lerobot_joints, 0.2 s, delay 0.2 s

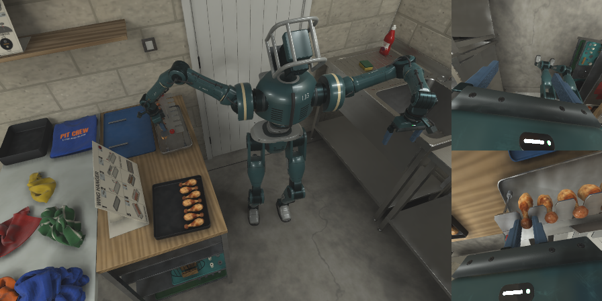R joints 20 125 -121 77 0 56 -31, -111 -662 978, -4 20 -98, -97 -23 -1, 23. L joints -1 111 16 110 115 -95 24, 352 411 1171, 0 0 -100, 0 -100 0, 110. Torso joints 450. Base. Camera 1070 -349 1998, -68 2 -73, 9 99 -6
{"right_j1.pos": 19.8, "right_j2.pos": 125.0, "right_j3.pos": -120.9, "right_j4.pos": 77.3, "right_j5.pos": 0.2, "right_j6.pos": 56.0, "right_j7.pos": -31.3, "right_grip.pos": 21, "left_j1.pos": -1.5, "left_j2.pos": 111.3, "left_j3.pos": 15.9, "left_j4.pos": 109.6, "left_j5.pos": 114.9, "left_j6.pos": -95.4, "left_j7.pos": 24.1, "left_grip.pos": 100, "t1.pos": 450.1, "forward.pos": 0.0, "left.pos": 0.0, "turn_left.pos": 0.0}

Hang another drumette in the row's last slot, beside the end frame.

{"right_j1.pos": 20.1, "right_j2.pos": 124.6, "right_j3.pos": -121.2, "right_j4.pos": 76.9, "right_j5.pos": 0.3, "right_j6.pos": 56.0, "right_j7.pos": -31.3, "right_grip.pos": 30, "left_j1.pos": -1.4, "left_j2.pos": 111.3, "left_j3.pos": 15.9, "left_j4.pos": 109.7, "left_j5.pos": 115.0, "left_j6.pos": -95.5, "left_j7.pos": 24.3, "left_grip.pos": 100, "t1.pos": 449.9, "forward.pos": 0.0, "left.pos": 0.0, "turn_left.pos": 0.0}
